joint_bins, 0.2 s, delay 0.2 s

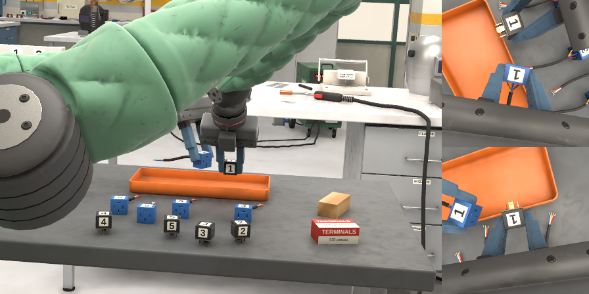R joints -43 134 24 107 85 -38 59, 842 -414 80, 49 -3 -87, -5 -100 0, 27. L joints 88 -10 -80 45 104 -87 109, 876 -349 93, -24 -33 -91, -81 59 0, 31. Torso joints 563. Camera -634 -512 428, 98 8 -20, 9 -100 4

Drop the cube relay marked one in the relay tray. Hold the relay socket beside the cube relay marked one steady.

118 133 133 114 137 130 118 2 128 131 128 130 123 138 151 49 128
